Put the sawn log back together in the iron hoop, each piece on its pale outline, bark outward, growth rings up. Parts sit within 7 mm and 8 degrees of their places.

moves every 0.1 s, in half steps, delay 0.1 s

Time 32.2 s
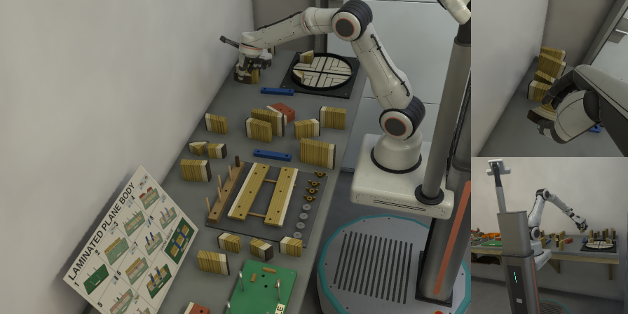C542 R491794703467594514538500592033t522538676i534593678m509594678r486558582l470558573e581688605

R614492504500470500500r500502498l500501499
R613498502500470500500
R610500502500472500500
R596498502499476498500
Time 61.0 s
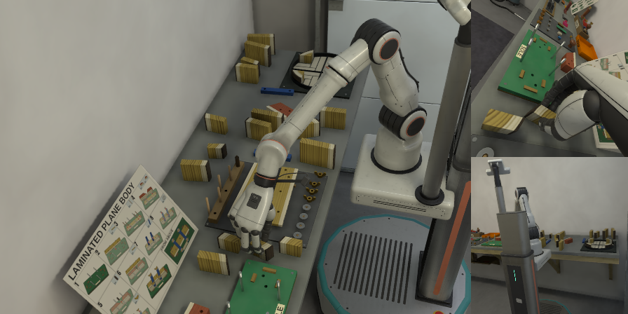C542 R493808493501600501445501416021t521544676i534587678m509588678r486557590l470556581e582685564

R501470502t501512497r500500496
R500444507r500501496l501501497
R501420519500502500500r500501496l500501497
R501410539500506500500
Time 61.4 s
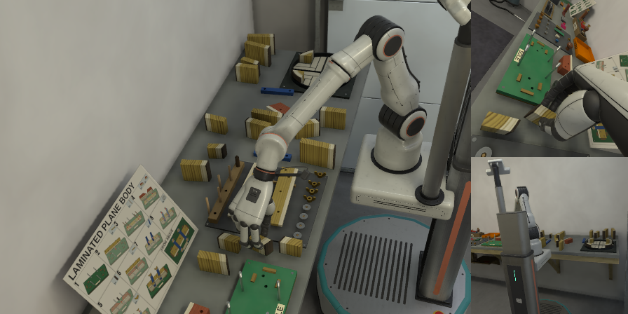C542 R493798495501600500445501417021t521544676i534586678m509587678r486558585l470558577e587683567

R499414563500510500500t502513497r499501496l500501497
R498430586500512500500
R502448602502516499500r499501497l500501497
R505468610502518499500
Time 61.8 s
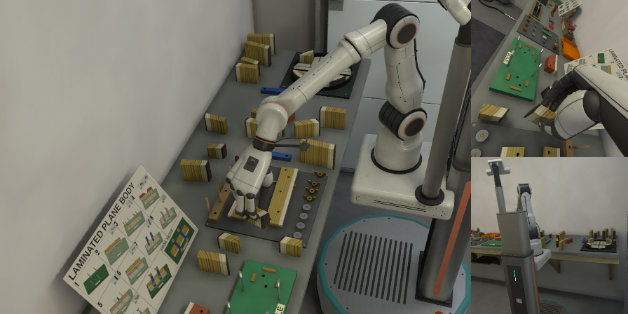C542 R492782511500600500437500422021t521544676i534586678m509587678r486559581l469559573e599680575

R506480614502518499500r500502498
R510488616502518499500
R515494615503518498500
R517498616503518498500
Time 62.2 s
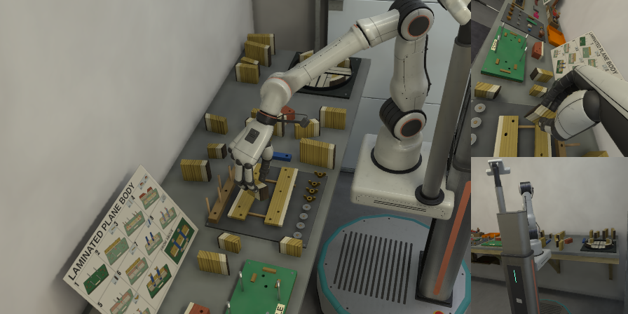C542 R494779535500600499427499431021t521544676i534586678m509587678r486560579l469559572e610678580

R520498616503520498500
R523498614502520499500
R525498613504518499500
R528498613504518499500
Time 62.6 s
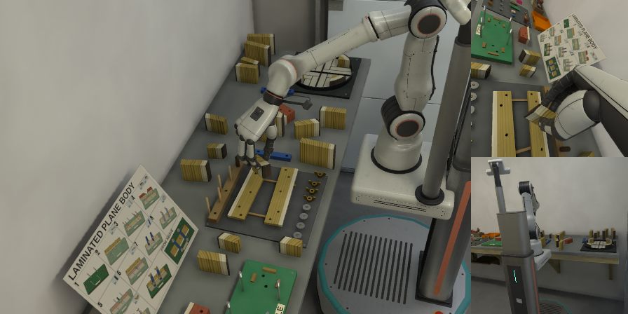C542 R498779560500600499418499443021t521544676i534586678m509587678r486560579l469559572e619678580

R531498611503520498500
R534500611503520498500
R535500613503520498500
R537498612503520498500
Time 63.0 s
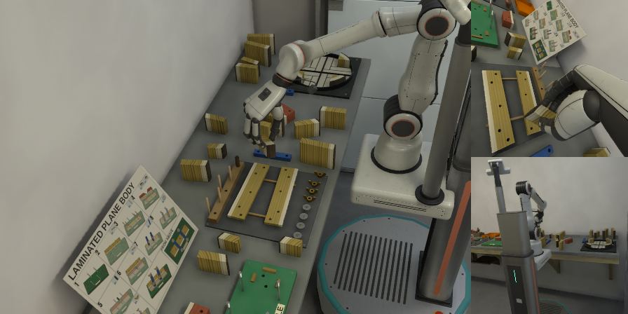C542 R504779584500600499411499455021t521544676i534586678m509587678r486560579l469559572e625679577

R538498611503518498500
R540498609503518498500
R541500608503520498500
R541498608503520498500
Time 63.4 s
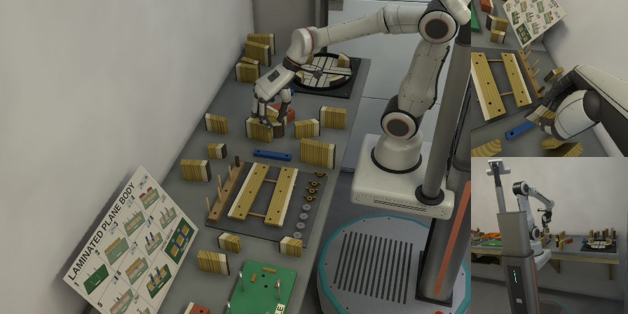C542 R512778607499600499405499468021t521544676i534586678m509587678r486560579l469559572e626679573

R544498609503520498500
R544498609503520498500
R545500606502520496500
R544500609502520496500
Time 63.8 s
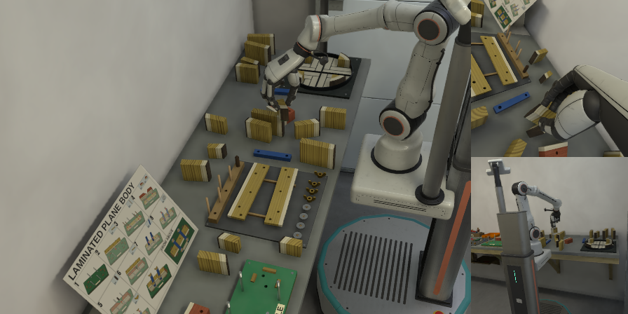C542 R521778630500600499401499483021t521544676i534586678m509587678r486560579l469559572e622679572

R544498609503518498500
R545498606502518499500
R545498606502520499500
R546498608503520498500
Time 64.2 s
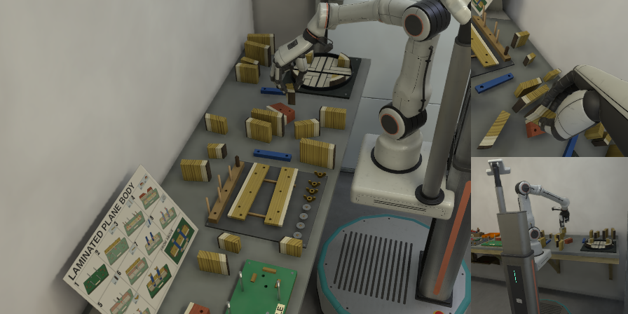C542 R530777653499600499400499497021t521544676i534586678m509587678r486560579l469559572e615678577

R544498609503520498500
R544498609503520498500
R543498607502520499500
R540500607502520499500
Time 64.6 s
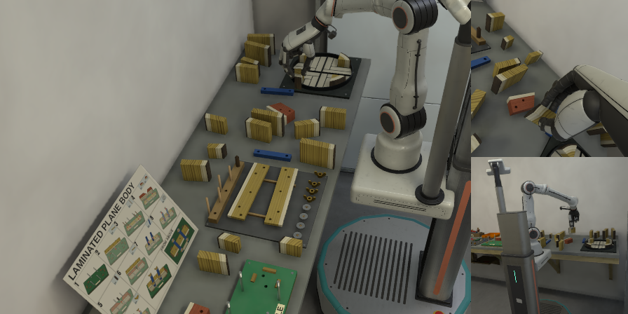C542 R539777676500600499401500512021t521544676i534586678m509587678r486560579l469559572e610679588

R540504607503520498500
R539510608503520498500
R538518606502520499500
R532532598503518500500
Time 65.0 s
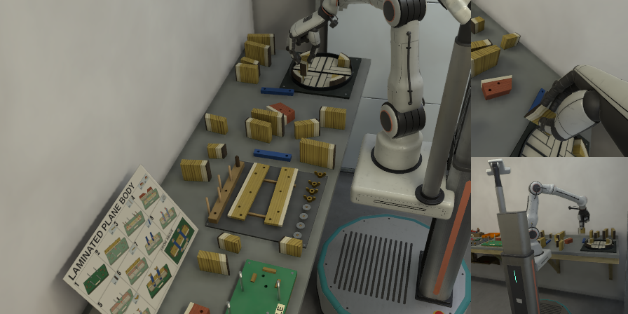C542 R547779699500600498403501526021t521544676i534586678m509587678r486560579l469559572e607681602

R527550584504514499500
R518556556504510499500
R510548527
R504530509
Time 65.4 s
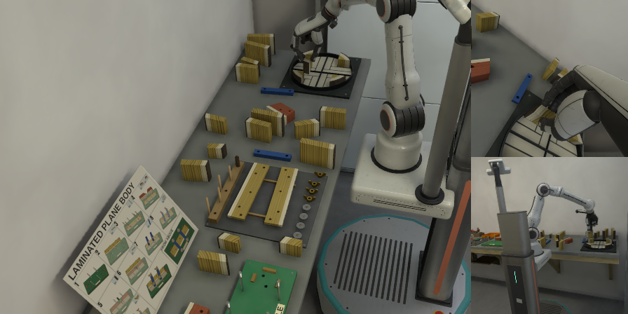C542 R550788711500600498406501533021t521544676i534586678m509587678r486560579l469559572e606684612

R500512500503502500500
R499502498502502499500
hold
hold
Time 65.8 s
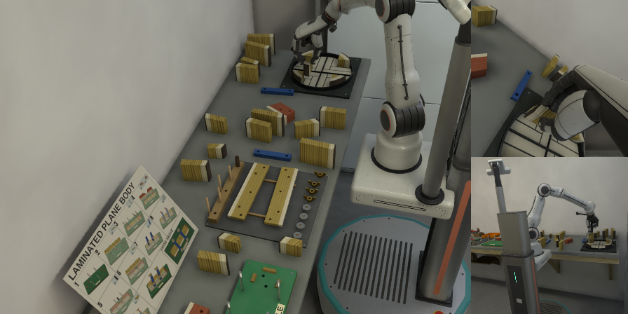C542 R551791712501600499406501534021t521544676i534586678m509587678r486560579l469559572e605685614

R500516497
R500536497501500502500
R499552498
R498554497
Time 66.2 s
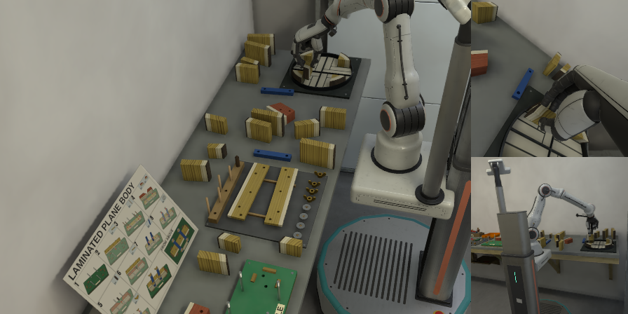C542 R550798712500600500406500534021t521544676i534586678m509587678r486560579l469559572e605686617

R493542493
R490526493
R494508495
hold
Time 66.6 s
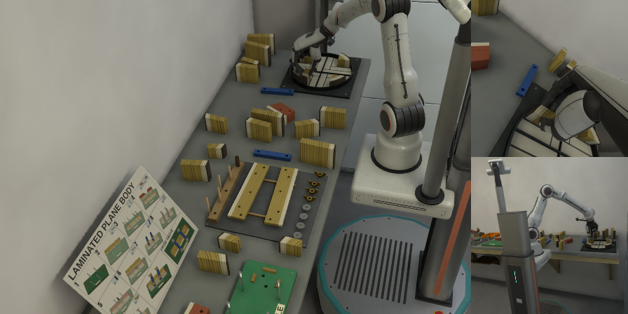C542 R549805711500600500406500534021t521544676i534586678m509587678r486560579l469559572e604687619

R500498497t500513496m500495498r500501500
hold
hold
hold
